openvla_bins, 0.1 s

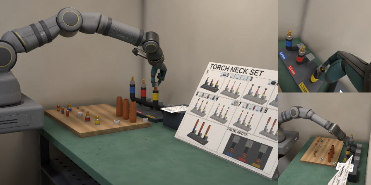R 72 -36 1545, -20 92 35, 69 -13 71, 8, tips 13 24 104, 13 52 105, 5 38 53. Base. Camera 396, 1 -98 -18

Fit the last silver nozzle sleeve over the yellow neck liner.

128 129 128 128 128 128 0 128 128 128 128 128 128 128 128 128 128 128 128
